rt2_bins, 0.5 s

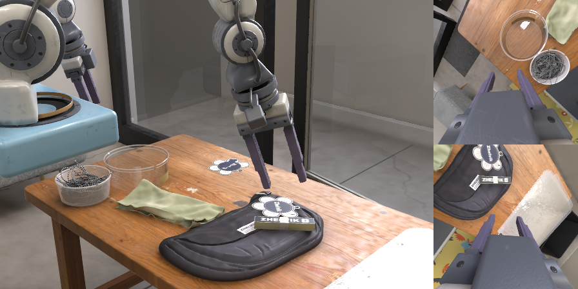R 614 -353 628, 27 -14 -95, 53 -80 28, 48. L 622 225 626, 30 4 -95, -67 -70 -24, 50. Camera -44 -890 1018, 64 68 -36, 72 -69 -2

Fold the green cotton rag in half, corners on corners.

1 128 128 128 128 128 128 101 128 128 128 128 128 128 96
